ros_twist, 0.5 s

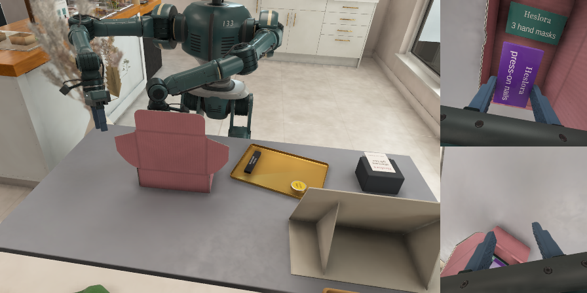R 529 -300 183, 29 17 -94, -66 -67 -33, 60. L 502 -102 115, 0 0 -100, 100 4 0, 54. Base. Camera 1355 221 720, -82 -12 -56, -16 99 3

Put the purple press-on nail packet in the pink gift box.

right_twist: {linear: {x: 0.000, y: 0.000, z: 0.000}, angular: {x: 0.00, y: 0.00, z: 0.00}}
right_gripper: {position: 0.060}
left_twist: {linear: {x: 0.002, y: 0.004, z: -0.066}, angular: {x: 0.00, y: 0.00, z: 0.02}}
left_gripper: {position: 0.052}
cmd_vel: {linear: {x: 0.000, y: 0.000}, angular: {z: 0.000}}
